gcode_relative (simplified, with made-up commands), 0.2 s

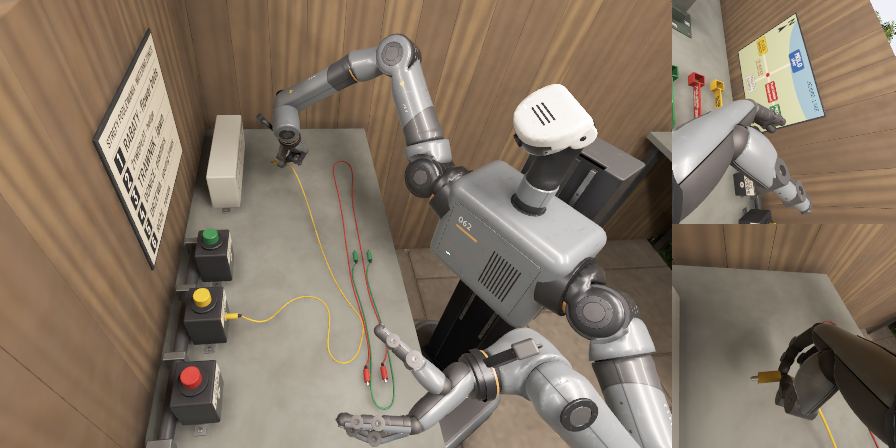R 220 -675 83, 32 -11 -94, -92 -30 -27, 0, tips 16 36 107, 24 52 109, 6 45 63, -14 43 56. L 547 96 415, 52 -85 8, -80 -46 39, 96, tips 17 13 122, 29 -106 123, 6 -107 125, -18 -107 121. Base. Camera 727 225 931, -43 -52 -73, -81 58 6

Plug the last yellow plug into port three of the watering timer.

T1 G91 G1 X11.2 Y-29.7 Z-7.0 A0.4 B-1.2 C7.0 S0.2
